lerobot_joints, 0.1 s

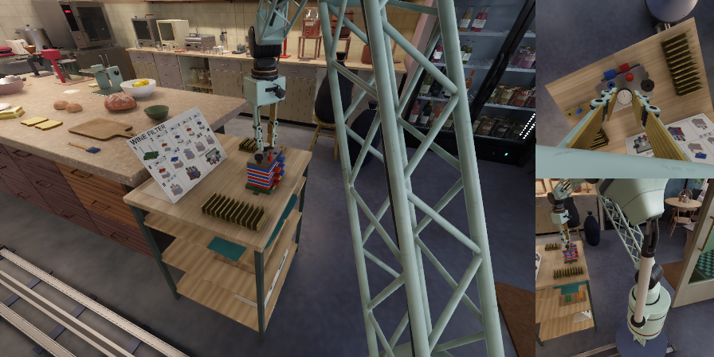R joints 2 32 89 0 59 -22, 839 -33 1043, 1 0 -100, -34 94 -1, 38. Torso joints 21. Base. Head -16 37. Camera 63 186 1465, 77 -23 -60, -28 -96 0
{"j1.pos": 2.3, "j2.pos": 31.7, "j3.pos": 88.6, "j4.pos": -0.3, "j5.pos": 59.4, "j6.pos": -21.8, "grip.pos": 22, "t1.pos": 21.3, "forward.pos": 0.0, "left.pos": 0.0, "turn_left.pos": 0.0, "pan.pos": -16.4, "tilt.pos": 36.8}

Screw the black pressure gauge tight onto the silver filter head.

{"j1.pos": 2.5, "j2.pos": 31.9, "j3.pos": 88.4, "j4.pos": 0.1, "j5.pos": 59.3, "j6.pos": -1.7, "grip.pos": 20, "t1.pos": 21.2, "forward.pos": 0.0, "left.pos": 0.0, "turn_left.pos": 0.0, "pan.pos": -16.3, "tilt.pos": 36.9}
